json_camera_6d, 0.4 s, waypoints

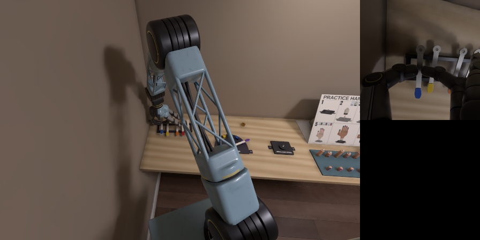R -117 22 1108, 5 61 79, 100 -8 0, 4, tips 0 -16 158, 30 111 168, 0 12 160, -30 111 168. Camera 869, 0 -68 -74
{"arm": {"position": [-0.117, 0.022, 1.108], "rotation": [-0.068, -0.791, 0.608, 0.997, -0.083, 0.002], "gripper": 0.004, "thumb": [0.000, -0.016, 0.158], "index": [0.030, 0.111, 0.168], "middle": [0.000, 0.012, 0.160], "ring": [-0.030, 0.111, 0.168]}}

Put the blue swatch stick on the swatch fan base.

{"arm": {"position": [-0.117, 0.019, 1.105], "rotation": [-0.067, -0.790, 0.609, 0.997, -0.084, 0.002], "gripper": 0.000, "thumb": [0.000, -0.012, 0.156], "index": [0.030, 0.107, 0.170], "middle": [0.000, 0.006, 0.157], "ring": [-0.030, 0.102, 0.173]}}
